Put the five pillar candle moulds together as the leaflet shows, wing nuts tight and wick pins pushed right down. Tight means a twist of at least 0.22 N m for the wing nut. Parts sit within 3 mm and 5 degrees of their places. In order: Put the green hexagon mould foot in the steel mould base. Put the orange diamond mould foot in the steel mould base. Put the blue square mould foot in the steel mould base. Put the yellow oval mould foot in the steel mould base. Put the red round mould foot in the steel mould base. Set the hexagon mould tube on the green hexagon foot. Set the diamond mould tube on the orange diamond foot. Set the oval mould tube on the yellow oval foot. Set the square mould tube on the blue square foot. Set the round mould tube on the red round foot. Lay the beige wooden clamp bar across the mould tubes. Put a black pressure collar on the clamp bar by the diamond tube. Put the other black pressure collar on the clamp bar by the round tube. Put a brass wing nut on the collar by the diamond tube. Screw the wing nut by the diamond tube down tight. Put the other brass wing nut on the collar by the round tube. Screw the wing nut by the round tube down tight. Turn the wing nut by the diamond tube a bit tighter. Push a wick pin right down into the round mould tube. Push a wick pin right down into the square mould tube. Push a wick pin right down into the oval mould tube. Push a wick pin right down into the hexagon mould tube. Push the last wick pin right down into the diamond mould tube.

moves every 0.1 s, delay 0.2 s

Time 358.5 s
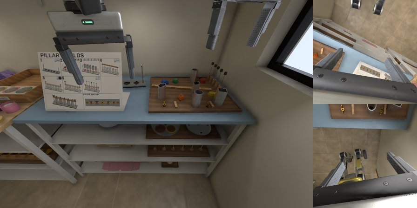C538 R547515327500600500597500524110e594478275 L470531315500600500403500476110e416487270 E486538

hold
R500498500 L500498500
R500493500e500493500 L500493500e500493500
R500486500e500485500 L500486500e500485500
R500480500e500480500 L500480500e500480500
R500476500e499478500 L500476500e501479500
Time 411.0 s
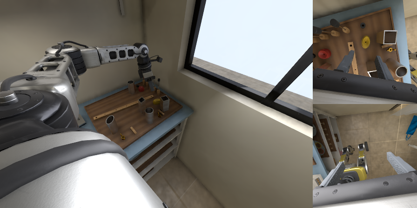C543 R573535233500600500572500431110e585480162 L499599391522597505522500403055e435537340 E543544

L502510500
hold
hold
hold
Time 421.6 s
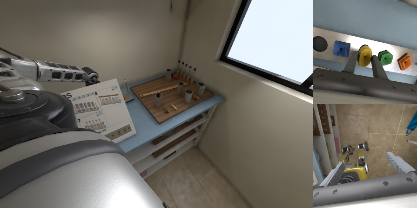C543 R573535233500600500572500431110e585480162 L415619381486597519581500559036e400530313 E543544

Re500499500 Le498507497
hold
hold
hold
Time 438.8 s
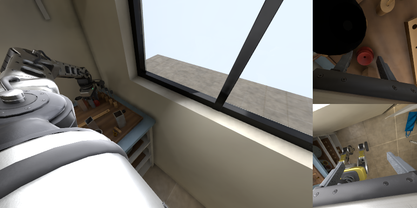C543 R573535233500600500572500431110e585480162 L401627388500600500509500400049e412535326 E543544

hold
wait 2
L500489500
L501475500
L501461499
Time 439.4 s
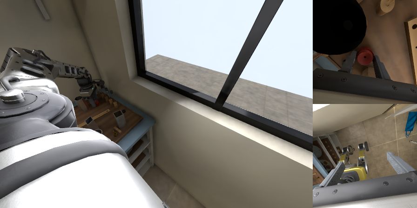C543 R573535233500600500572500431110e585480162 L401627387500600500509500400044e411535325 E543544

L500452500
L499447500e486497482
L500447500e490499486
L500451500e493500491
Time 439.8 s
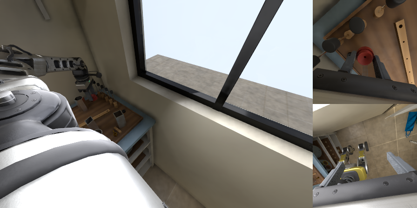C543 R573535233500600500572500431110e585480162 L401608388500600501509501400044e404532318 E543544

L500457500
L500468499
L501479500
L501490500
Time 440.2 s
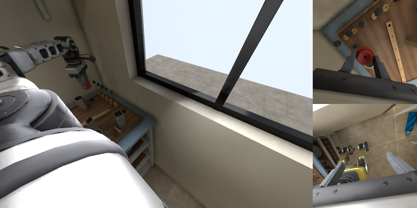C543 R573534233500600500572500431110e585479162 L401588388500600501509501400044e402531315 E543544

hold
hold
B499500501
B499500511
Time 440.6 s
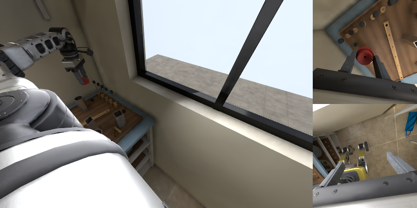C543 R573534233500600500572500431110e585479162 L401584387500600500509500400044e402531315 E543544

B500500527
L498500500 B501500539
R500500501 B500500538
B500500524
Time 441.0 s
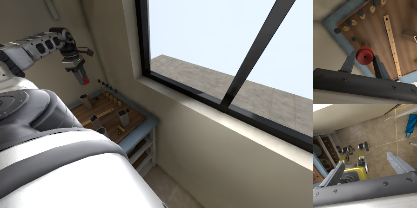C543 R573534233500600500572500431110e585480162 L401584387500600500509500400044e402531315 E543544

B498500508
L502500500 B494500500
R500500499 B487500499
B480500499
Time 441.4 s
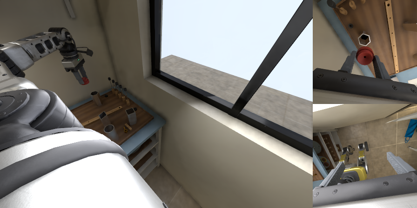C544 R573534233500600500572500431110e585479162 L401584387500600500509500400044e401531315 E543544

B473500500
B466500500
B460500500
B455500500
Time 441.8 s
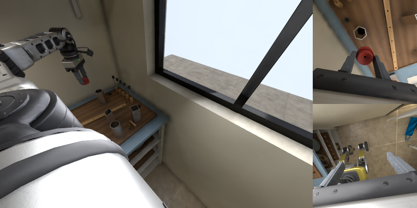C544 R573534233500600500572500431110e585479161 L401584387500600500509500400044e401531315 E543544

B450500500
L500499500 B445500500
B441500500
B438500500
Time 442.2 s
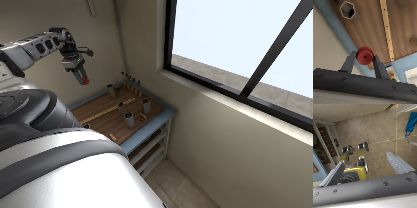C543 R573534233500600500572500431110e585479161 L401584387500600500509500400044e402531315 E543544

B434500500
L500500500 B431500500
B430500500
B429500499
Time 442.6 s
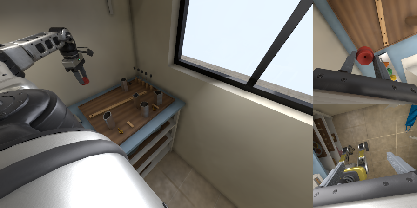C543 R573534233500600500572500431110e585480162 L401584387500600500509500400044e402531315 E543544

B428500499
B428500500
B429500500
B431500500
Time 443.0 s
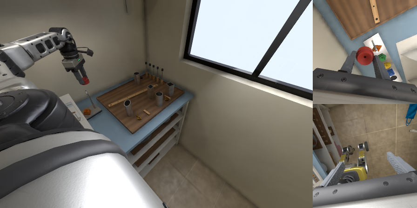C543 R573534233500600500572500431110e585480162 L401584388500600500509500400044e402531315 E543544

B433500500
B436500500
B439500500
B443500500
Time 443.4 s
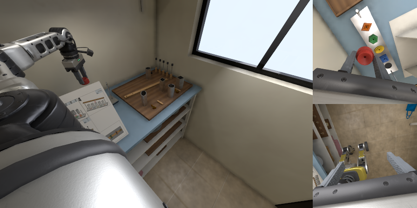C543 R573534233500600500572500431110e585480162 L401584388500600500509500400044e402531315 E543544

B448500500
B453500500
B458500500
B464500500
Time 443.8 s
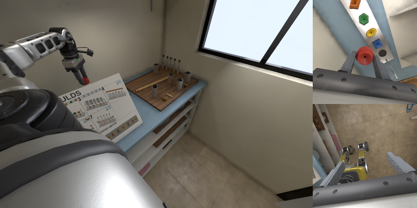C543 R573534233500600500572500431110e585480162 L401584388500600500509500400044e402531315 E543544

B470500500
B477500500
B484500500
B491500500
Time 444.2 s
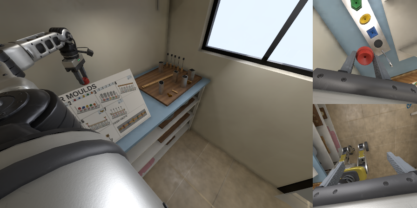C543 R573534233500600500572500431110e585480162 L401584388500600500509500400044e402531316 E543544

hold
hold
L502509495
L503519488
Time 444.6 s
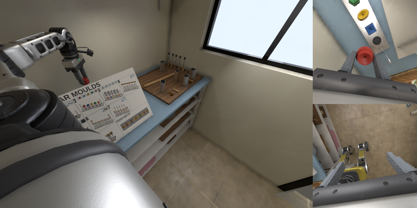C543 R573534233500600500572500431110e585480162 L401584388500600500509500400044e402531315 E543544

L504530481
L505538476
L506542475
Re500500500 L506542477e493503487
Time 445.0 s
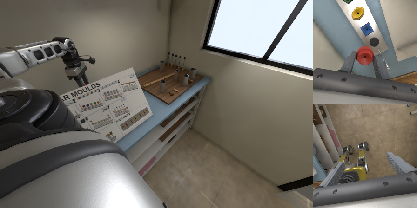C543 R573534233500600500572500431110e585480162 L403597380499600500509500400044e397531309 E543544

L505540483e498505496
L503536490e501504502
L501528495
L500518498
